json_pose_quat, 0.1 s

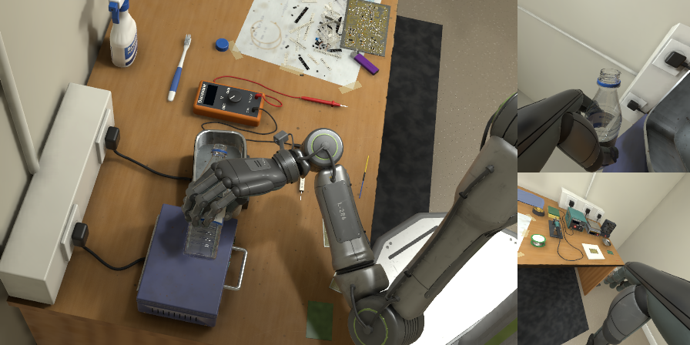R 688 -495 183, 0 0 -100, 100 0 0, 114, tips 18 -13 147, 25 124 148, 5 125 149, -15 125 145, -33 123 122. L 353 649 143, -12 72 -68, -40 -66 -63, 46, tips 20 -23 148, 25 -84 149, 5 -89 149, -15 -86 144, -33 -83 130. Camera -138 1027 1391, 35 -36 -86, -57 -82 11
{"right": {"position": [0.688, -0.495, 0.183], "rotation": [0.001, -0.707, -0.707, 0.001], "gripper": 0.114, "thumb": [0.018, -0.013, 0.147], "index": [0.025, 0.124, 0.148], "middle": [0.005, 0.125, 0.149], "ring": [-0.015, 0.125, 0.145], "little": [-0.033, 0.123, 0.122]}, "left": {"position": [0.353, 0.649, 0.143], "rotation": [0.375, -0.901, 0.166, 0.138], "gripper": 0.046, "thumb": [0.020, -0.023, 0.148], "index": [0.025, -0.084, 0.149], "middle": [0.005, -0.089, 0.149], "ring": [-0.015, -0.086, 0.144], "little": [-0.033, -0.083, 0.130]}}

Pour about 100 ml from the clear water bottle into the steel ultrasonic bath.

{"right": {"rotation": [0.000, -0.707, -0.707, 0.001]}, "left": {"position": [0.353, 0.648, 0.143], "rotation": [0.375, -0.901, 0.167, 0.139], "gripper": 0.031, "thumb": [0.020, -0.047, 0.143], "index": [0.024, -0.073, 0.147], "middle": [0.005, -0.082, 0.148], "ring": [-0.015, -0.084, 0.144], "little": [-0.033, -0.082, 0.130]}}
